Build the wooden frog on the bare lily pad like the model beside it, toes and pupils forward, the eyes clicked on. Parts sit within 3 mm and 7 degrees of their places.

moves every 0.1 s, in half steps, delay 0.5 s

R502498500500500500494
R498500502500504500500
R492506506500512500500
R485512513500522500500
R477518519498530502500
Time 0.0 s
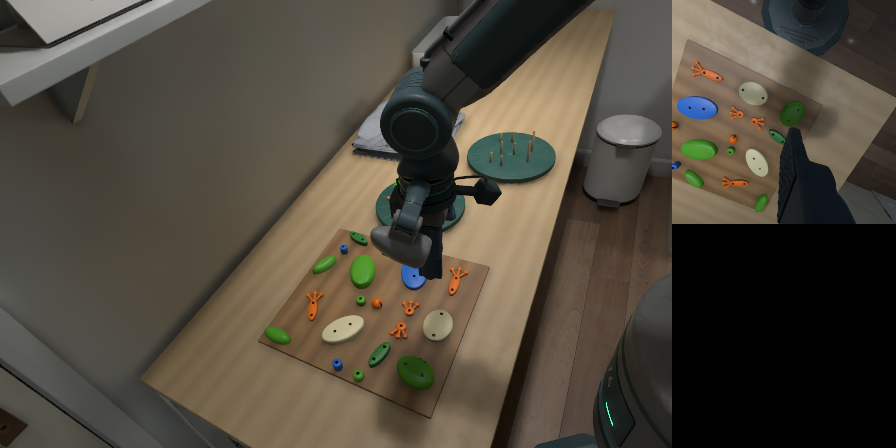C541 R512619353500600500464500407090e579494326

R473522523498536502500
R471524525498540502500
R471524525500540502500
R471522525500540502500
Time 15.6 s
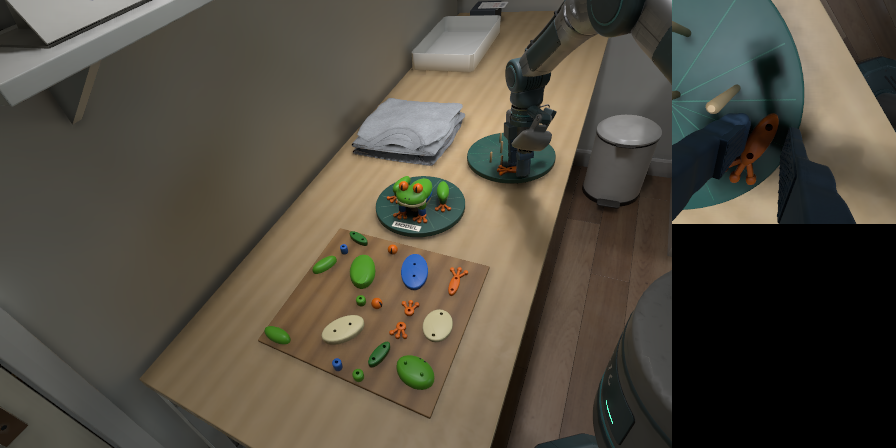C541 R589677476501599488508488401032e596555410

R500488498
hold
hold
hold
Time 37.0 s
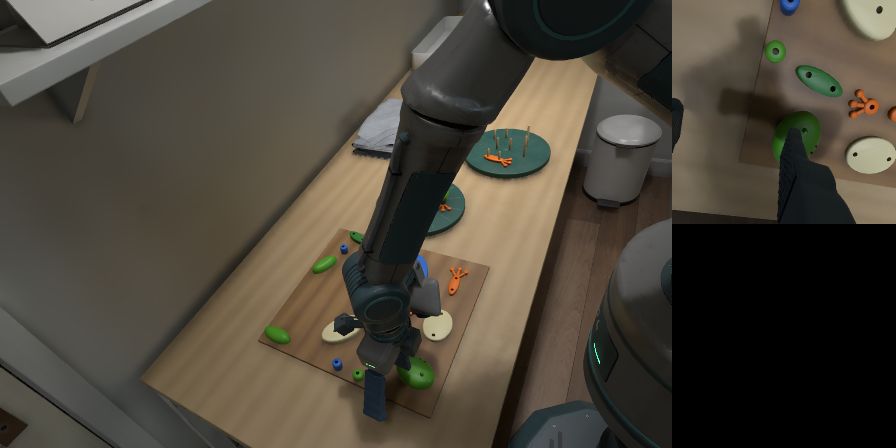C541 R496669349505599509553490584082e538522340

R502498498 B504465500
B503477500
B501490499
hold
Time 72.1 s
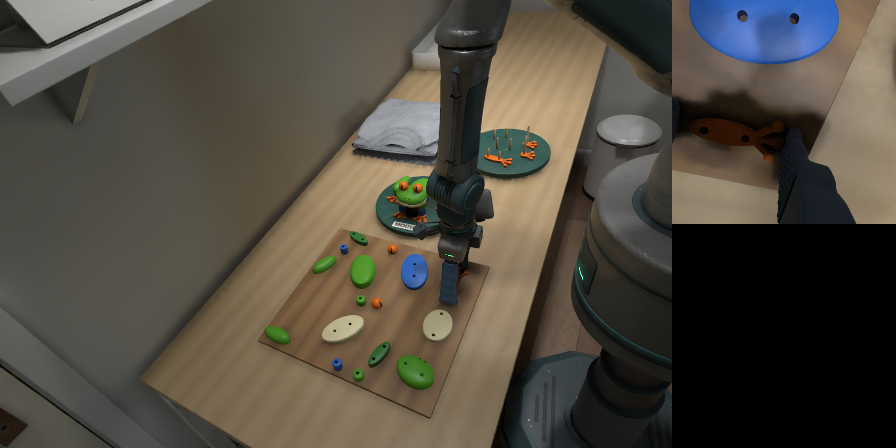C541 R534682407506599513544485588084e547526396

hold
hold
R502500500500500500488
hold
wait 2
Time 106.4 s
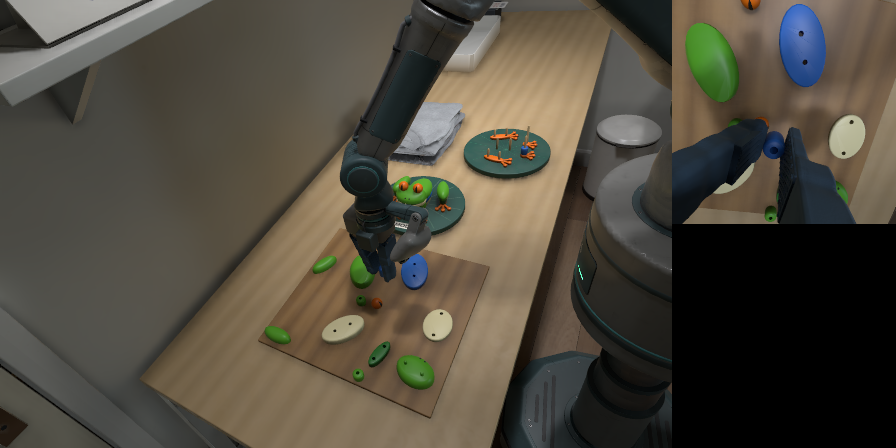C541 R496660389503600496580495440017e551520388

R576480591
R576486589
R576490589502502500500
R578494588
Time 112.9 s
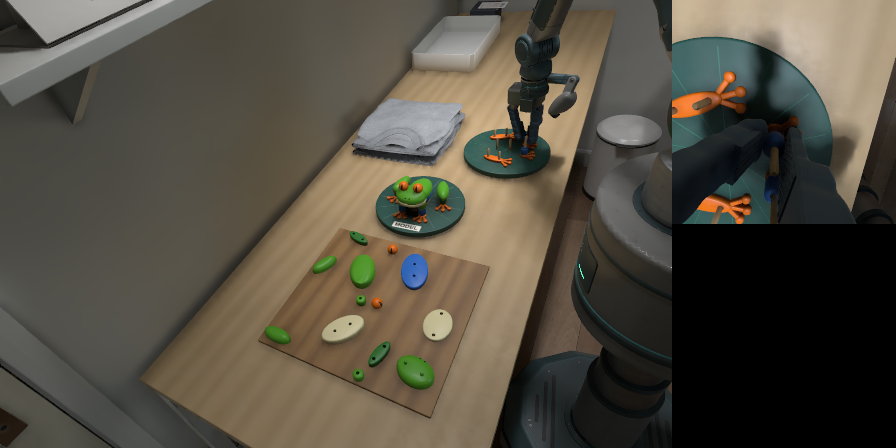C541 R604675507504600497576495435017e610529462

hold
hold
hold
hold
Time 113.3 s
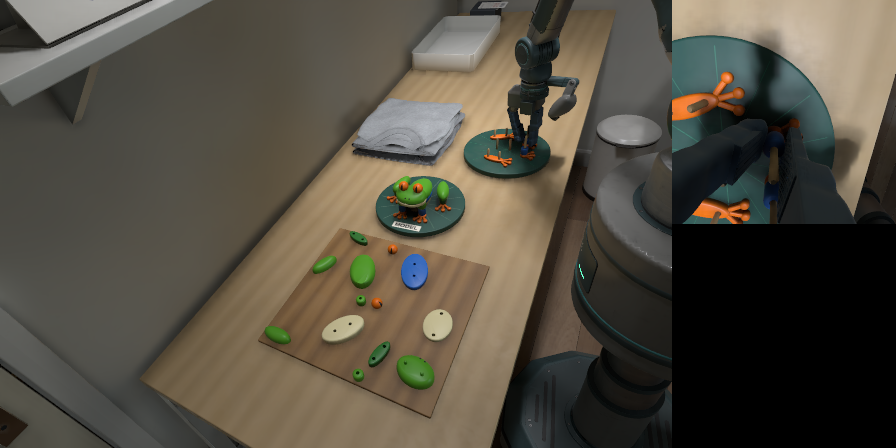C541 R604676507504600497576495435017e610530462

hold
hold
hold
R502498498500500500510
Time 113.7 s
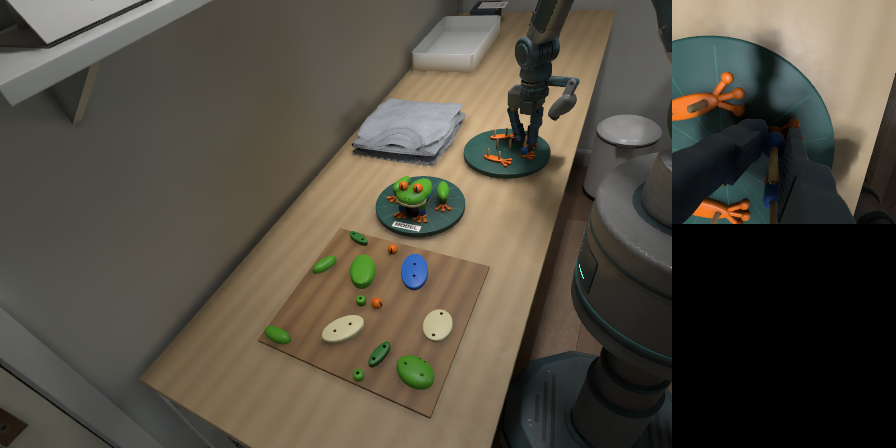C541 R604676507504600497576495435017e610530462

R502498498500500500504
hold
hold
R500496498
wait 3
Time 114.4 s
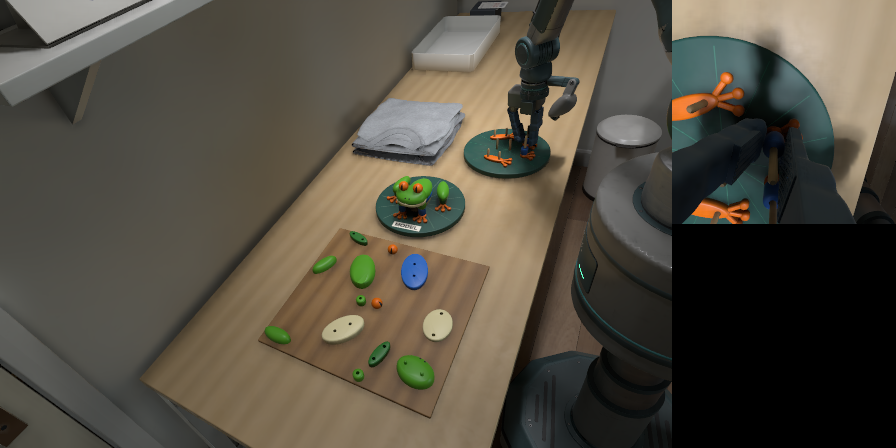C541 R604676507504600497576495435021e610530462

R502498496
R502494496
R502476496502500500500
R502454496
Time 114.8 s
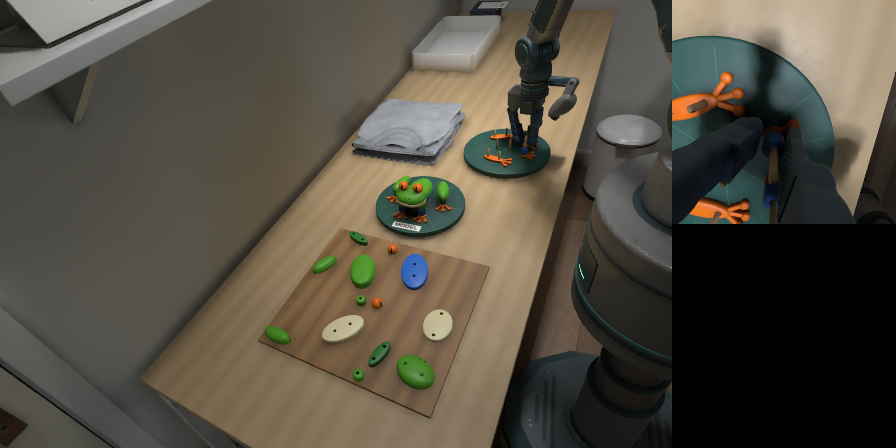C541 R604676507504600497576495435021e610530462

R496426492
R485410483
R460422462500502500500
R437446439
R422468426498504500500
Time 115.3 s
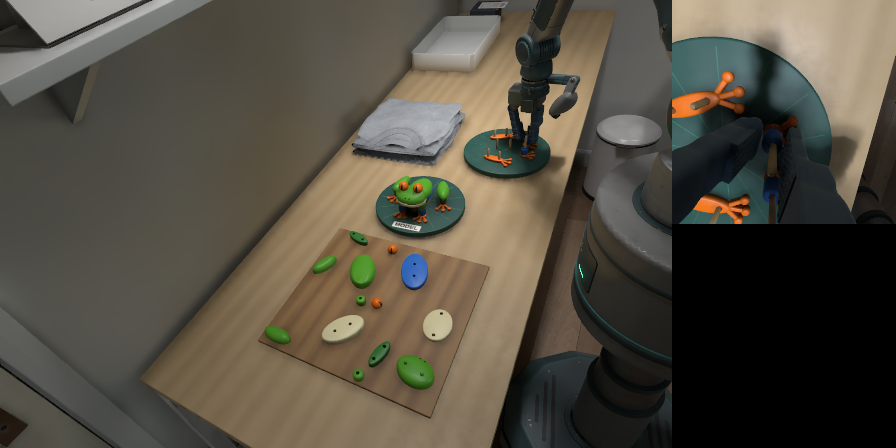C541 R604674506504600497576495435021e610529461

R418476422
R420480420
R420480420498502500500
R420482420498504502500
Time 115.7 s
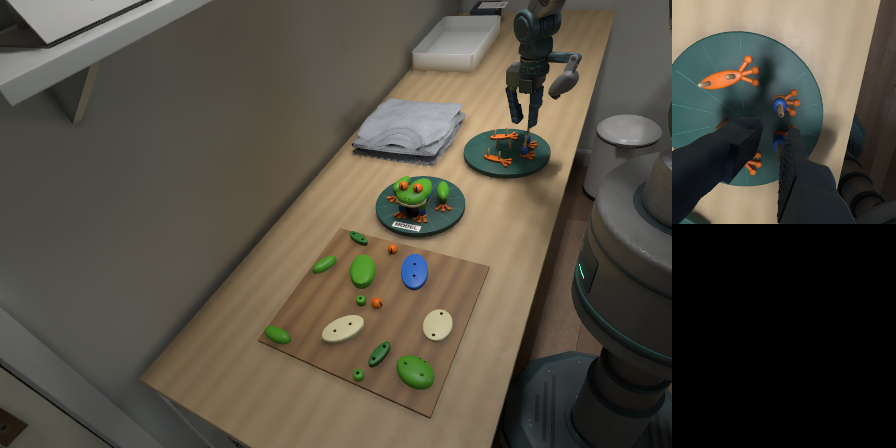C541 R598658501504600498575496434021e609517451

R418484420500504502500
R420488418500504502500
R420490416
R422492416498502502500
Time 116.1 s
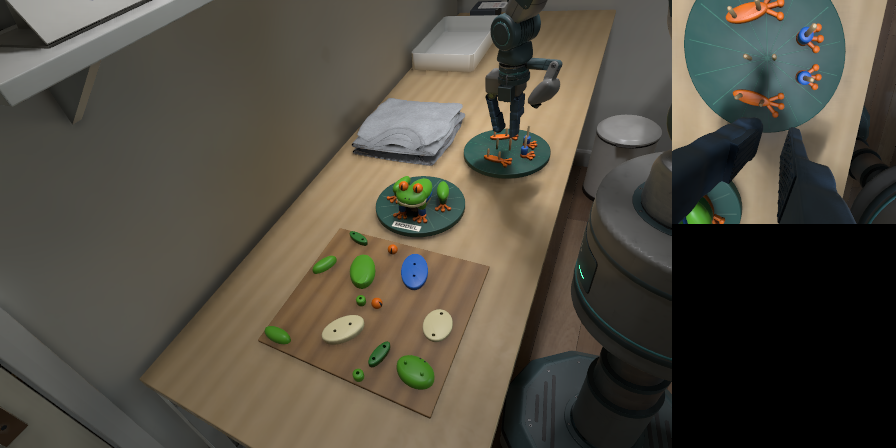C541 R582653485505600497574495433021e601511440

R422494416498502500500
R422496414498504500500
R422498412498504502500
R426498409
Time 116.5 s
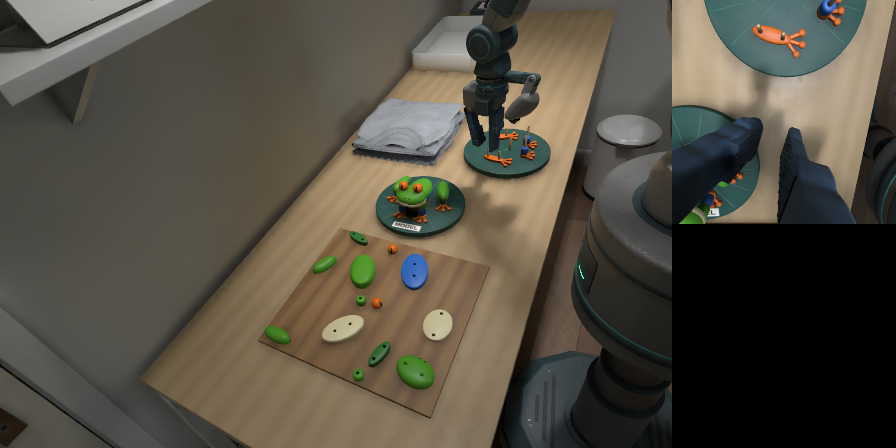C541 R565651469504600498572495431021e592507430

R428498409498502502500
R428498409498504502500
R428502409
R430504409498504502500
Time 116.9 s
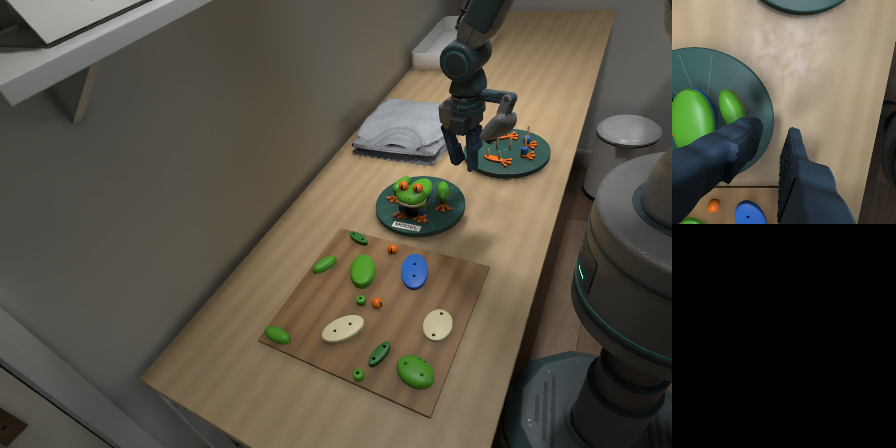C541 R548650451505600497571495430021e584506420

R432506407
R434510407
R433514405498504502500
R435518405
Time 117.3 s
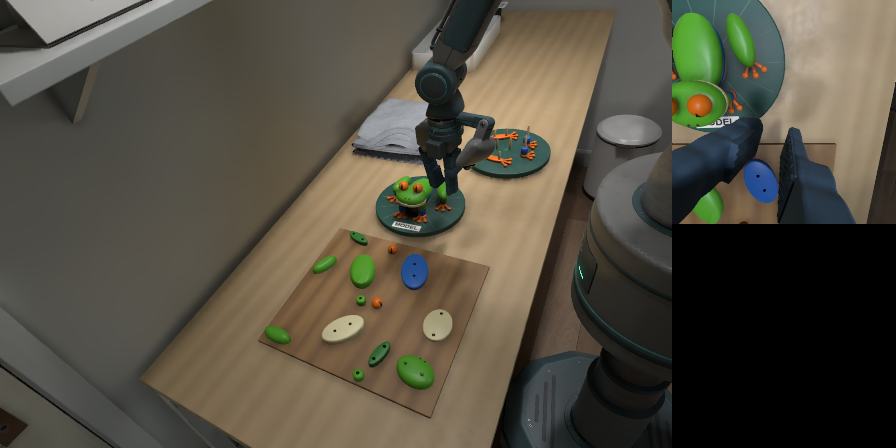C541 R533650433504600497569495428021e576506411

R437520405498504502500
R439522405
R439522405500502500500
R441522405500504500500
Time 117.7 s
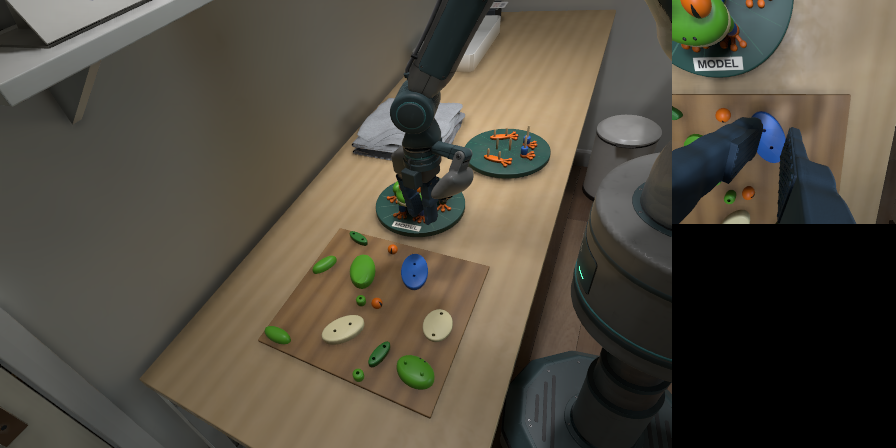C541 R519651414504600497568495427021e568508401

R443524405498504502500
R443524405
R443524405498502502500
R443522403
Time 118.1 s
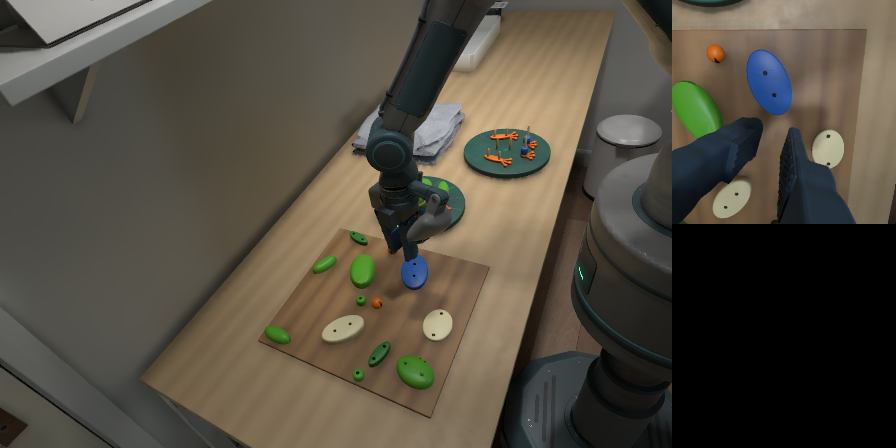C541 R506656394504600497567495426021e559513392

R447522404498504502500
R450522408
R454522414
R465520436498502502500
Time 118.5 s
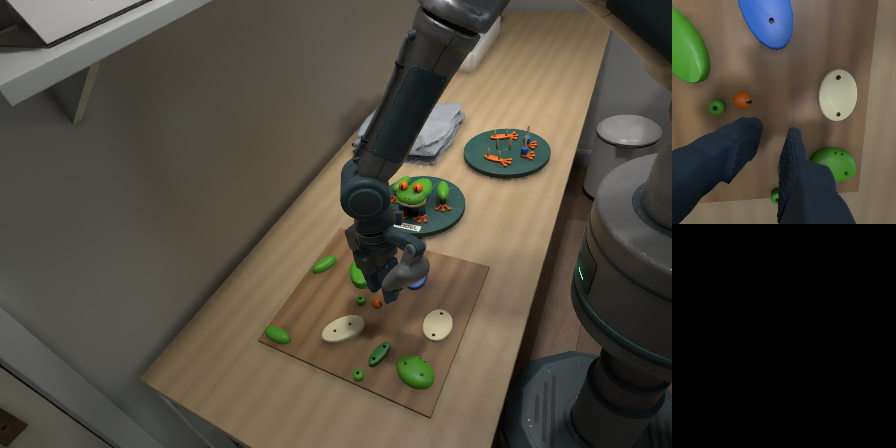C541 R493661374504600497565495424021e550521381

R478516459
R489508482
R498502494
hold
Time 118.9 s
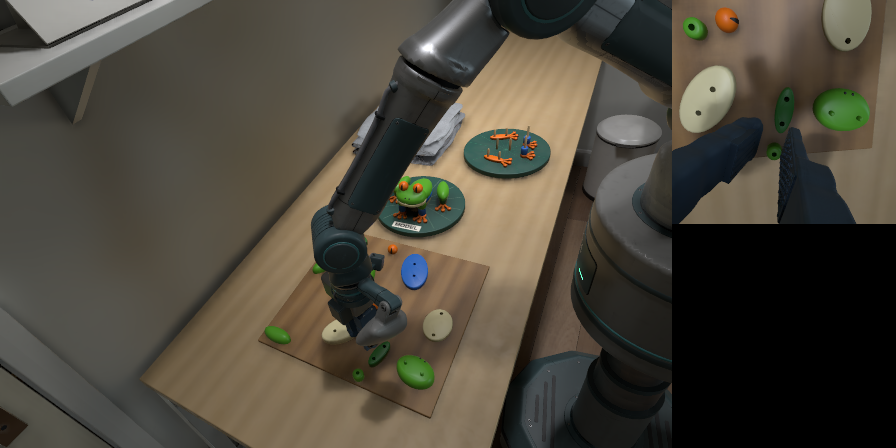C541 R482666354503600497564495423021e543530369

R502498500
hold
hold
hold
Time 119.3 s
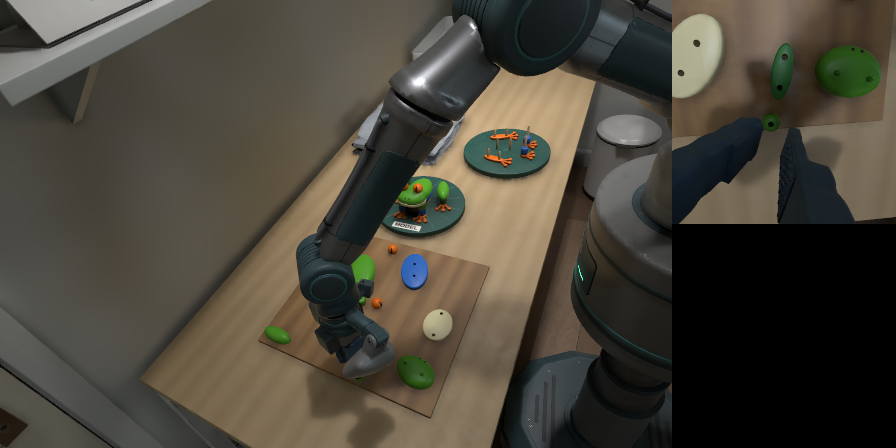C541 R478669346503600496563495422021e540536364

hold
R504496504
hold
R504496504
hold
R502498502
hold
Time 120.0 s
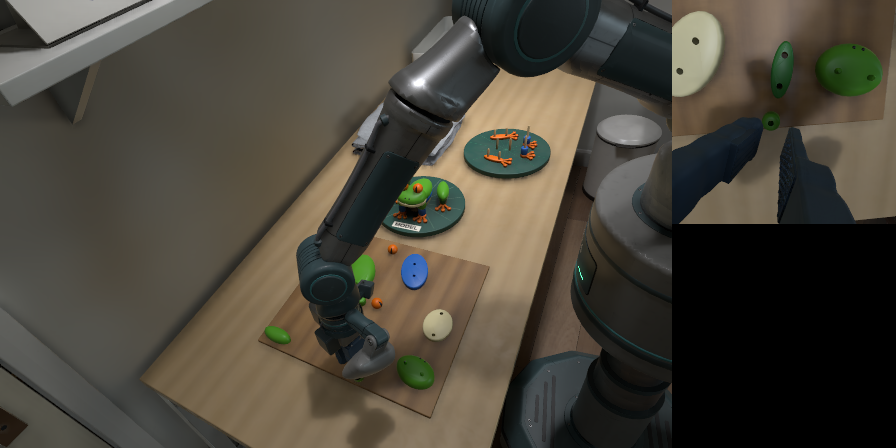C541 R478669346503600496563495422021e540536364

R502502502500500500506
R502512502
R502526502
R504538502
R504540502
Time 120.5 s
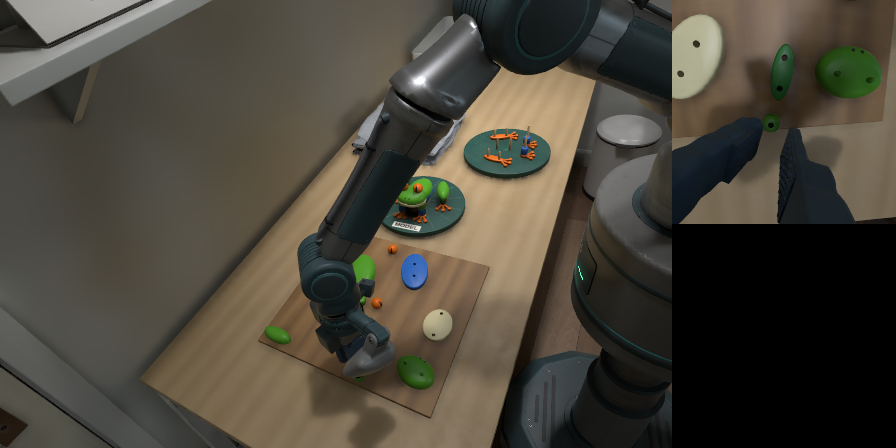C541 R478669347503600496563495422021e540536364

R504532502
R502522500
R502516500
R502512500
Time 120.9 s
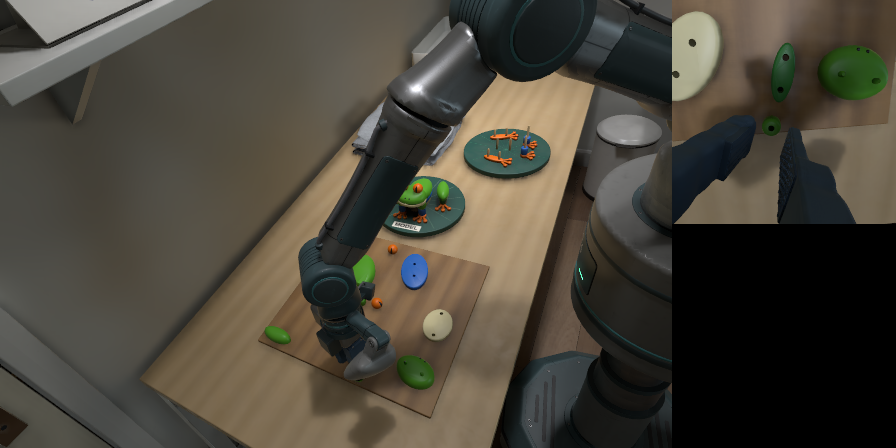C541 R478672347503600496563495422027e539538364

hold
hold
hold
R504496502500500500488
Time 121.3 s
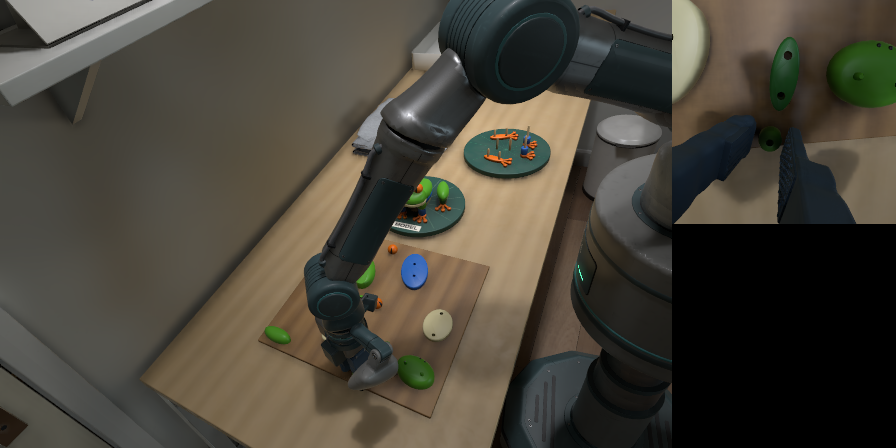C541 R478680347503600496563495422027e536543363

hold
hold
hold
hold
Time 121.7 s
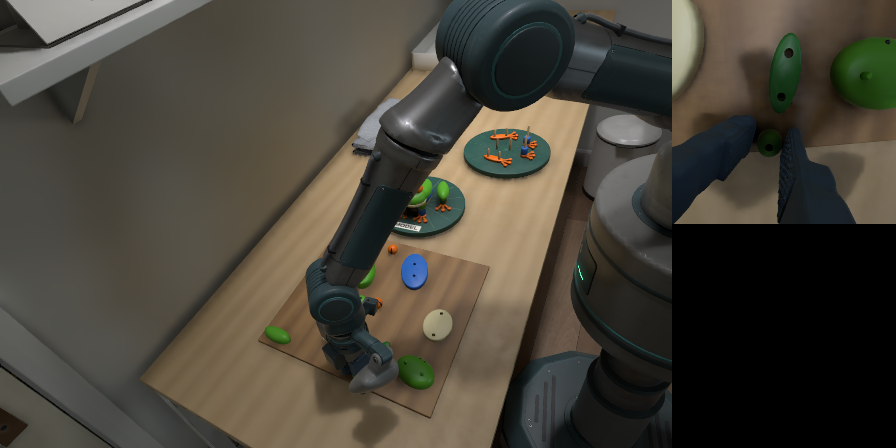C541 R478682347503600496563495422027e535544363

hold
hold
hold
R502476502
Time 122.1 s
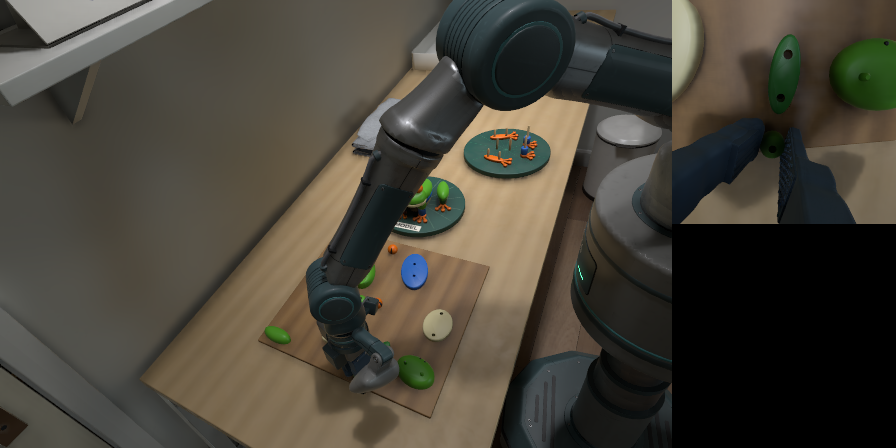C541 R478682347503600496563495422020e535544363

R504454510
R518436533
R535436560500502498500
R546446584
R553460596
R555466600500502498500
R555466600
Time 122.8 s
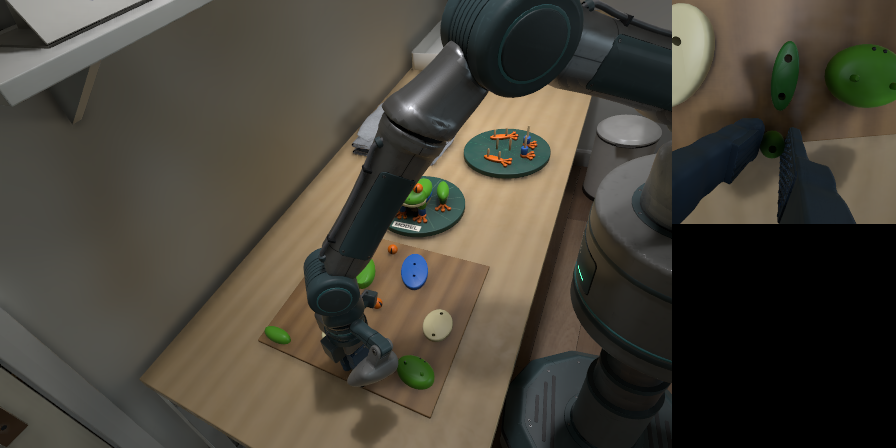C541 R478676348503600496563495422020e537541364

R557468599
R557468599
R559468597500502500500
R561468597
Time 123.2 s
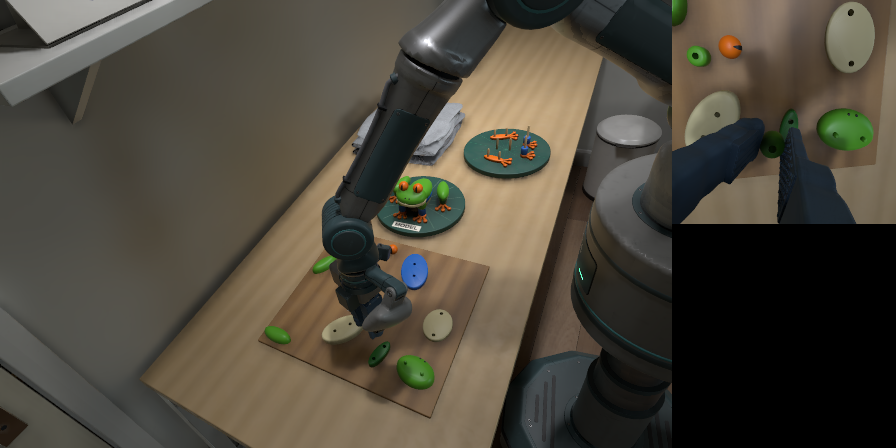C541 R488666366503600495562494422020e544529373

R563468597500502498500
R563470597
R565472595
R567476595
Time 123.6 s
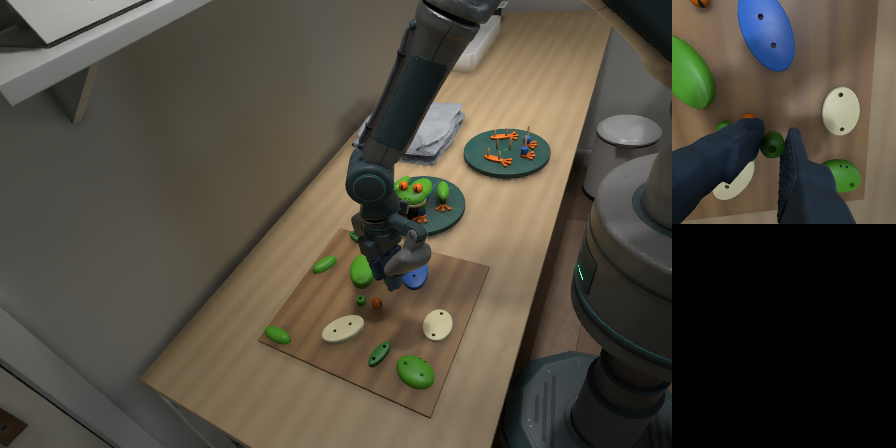C541 R497660384503600495561494421020e551520385

R568480593502502498500
R570484593
R572488593
R576492591500500498500
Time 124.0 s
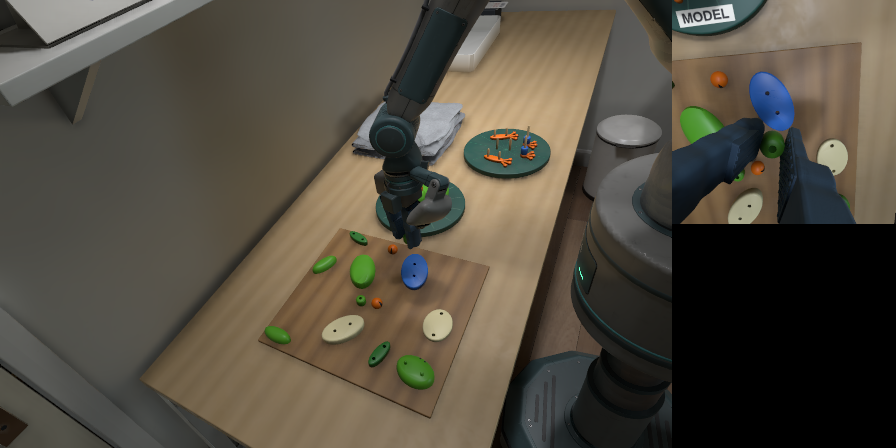C541 R512654406503600494560493421020e561512396

R576496591
R578498588500502498500
R580498584
R582498584
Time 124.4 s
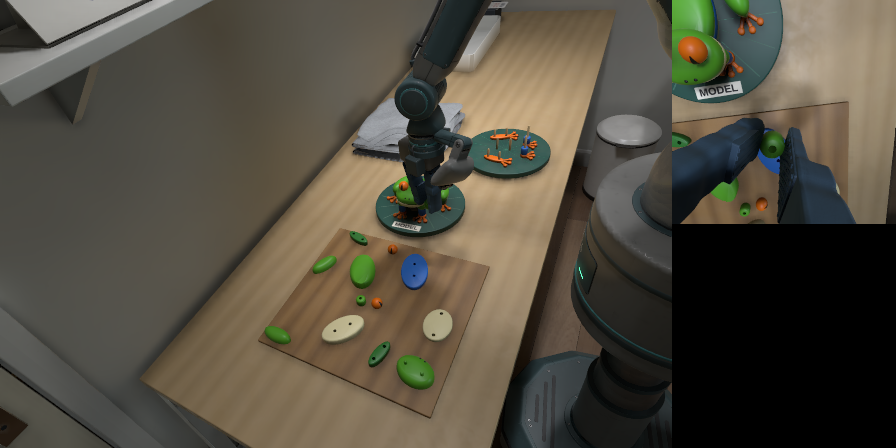C541 R524650423504600494560493420020e570508406

R584500582
R586502580502502498500
R586504578
R586508578
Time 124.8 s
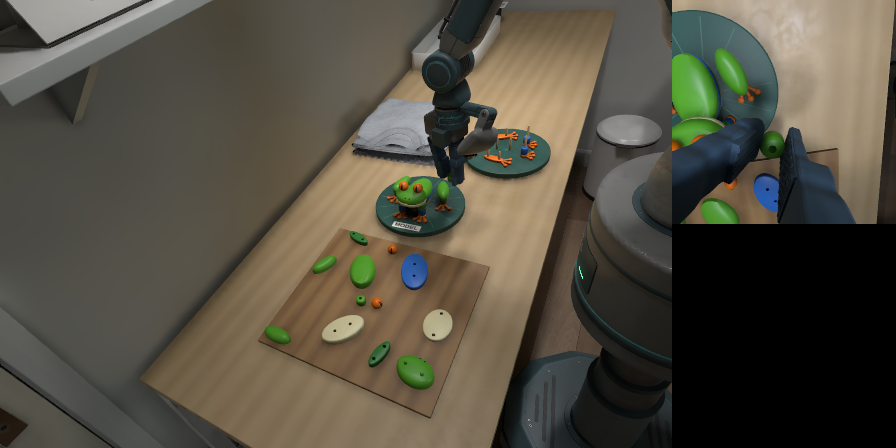C541 R542649444504600493559492420020e579506416

R588514578
R590516576502502498500
R590518574
R587520572
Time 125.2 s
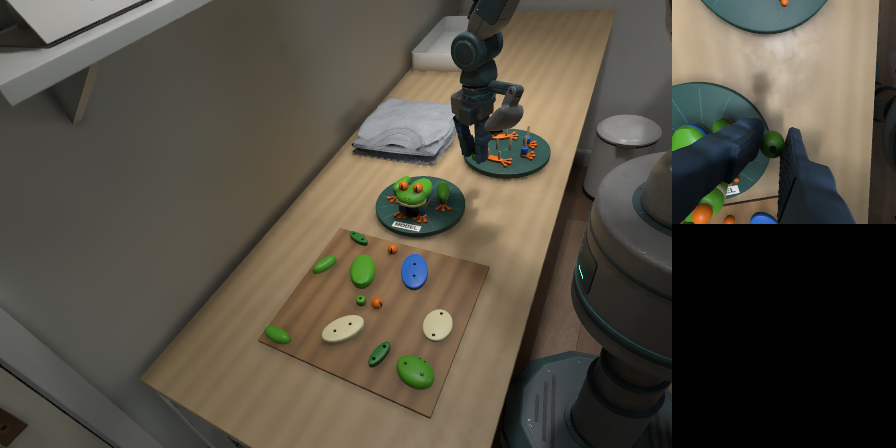C541 R559650461504600493558492419020e588506425

R585520570
R579522564500502498500
R560522547
R539520530
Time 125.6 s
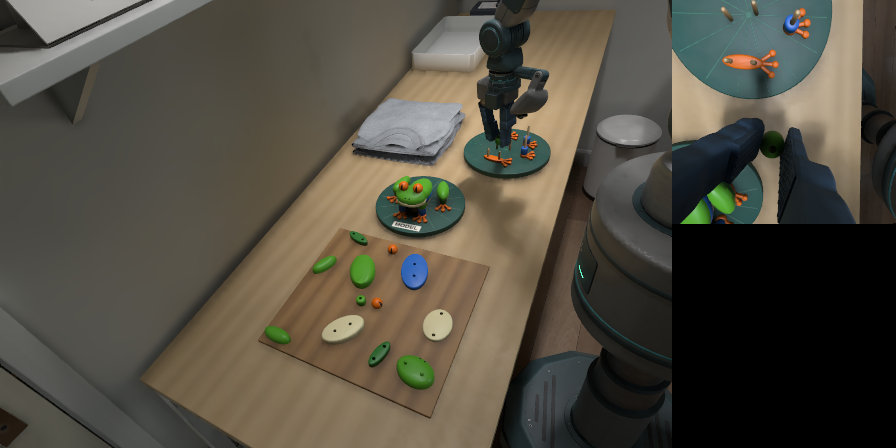C541 R578653477504600492557491418020e596509435

R519512513
R508504504
hold
R502498500
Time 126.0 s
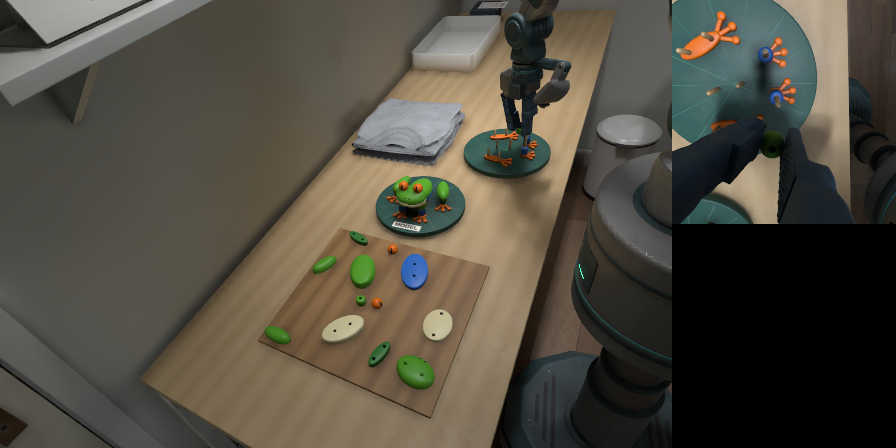C541 R594658491504600492556491418020e605514445

hold
hold
hold
hold
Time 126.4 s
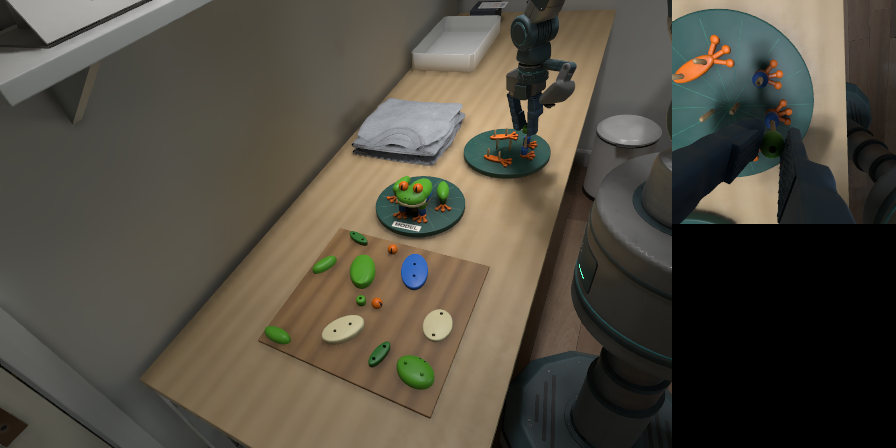C541 R598660494505600492556491418020e607516449

R500498496
R500498494
R500498494
hold
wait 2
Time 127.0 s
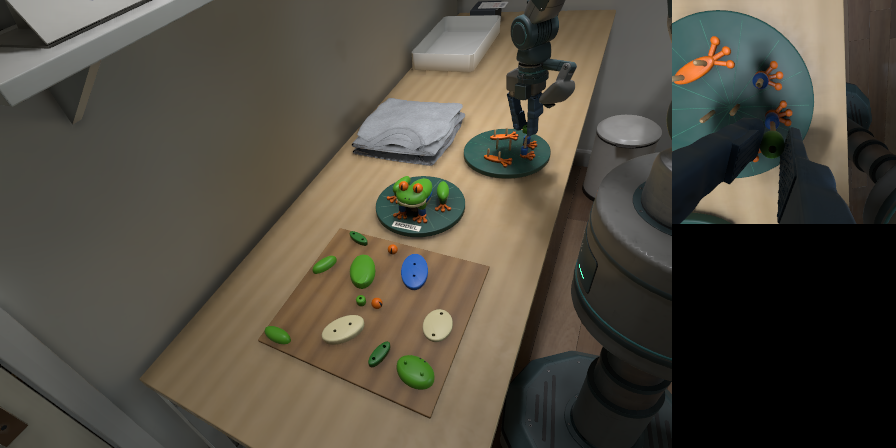C541 R598660495505600492556491418020e607517450

R502500498
R502504498
R502508498
R502508498502500502500
R502508498
R502508496
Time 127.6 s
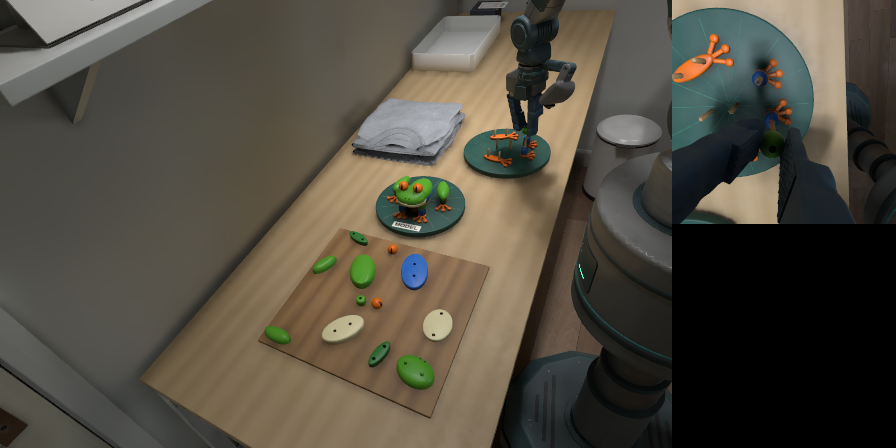C541 R598660494505600492556491418020e607516449

R500510496
R500510498
R502508498
R502508498
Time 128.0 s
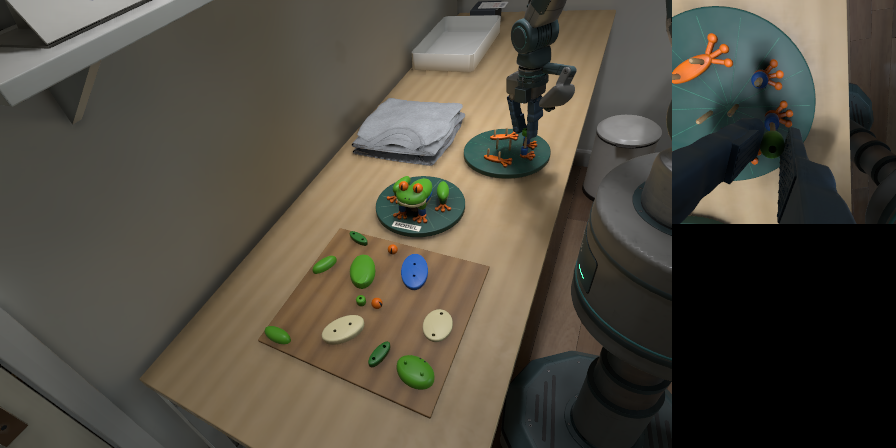C541 R598662494505600493556492418020e607517451

R502508498
R500508498
R500508498
R502508496
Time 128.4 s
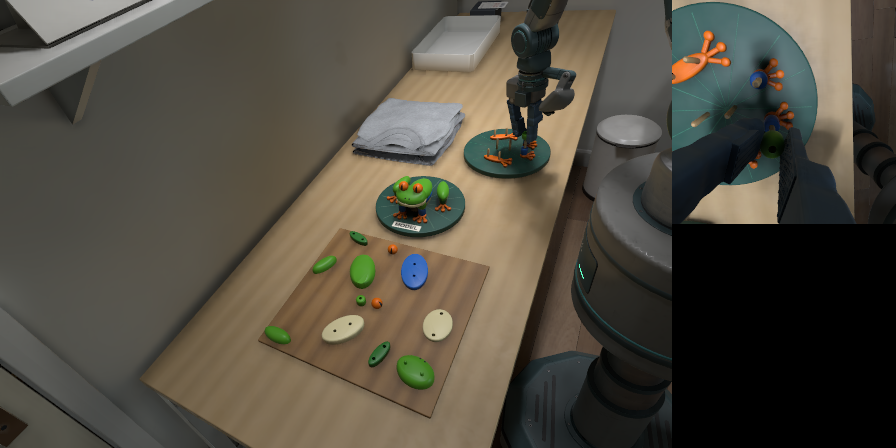C541 R598665494505600493556492418020e607519452

R502508498
R502508498
R500508498
R500508498
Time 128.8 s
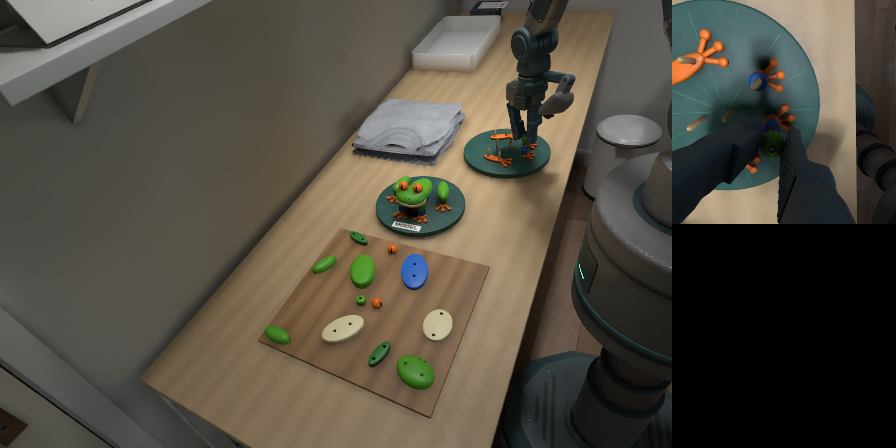C541 R598667494505600493556492418020e607520453

R500508498
R502508498
hold
R502500496
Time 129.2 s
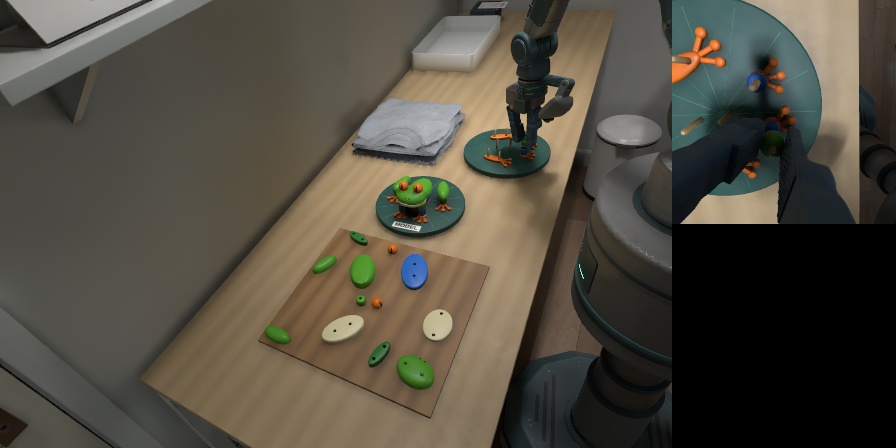C541 R598669494505600493556492418020e606522455

hold
hold
R500500498500500500510
R500500498500500500504
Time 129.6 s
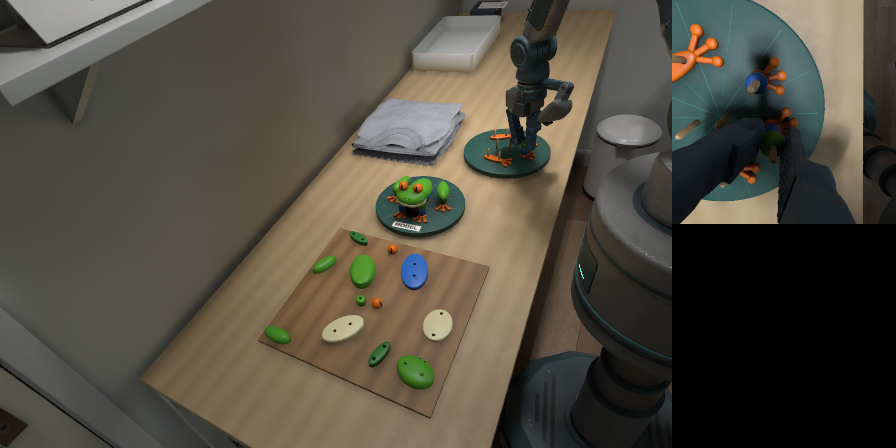C541 R598671494504600493556492418020e606523456

hold
R502498498
hold
hold
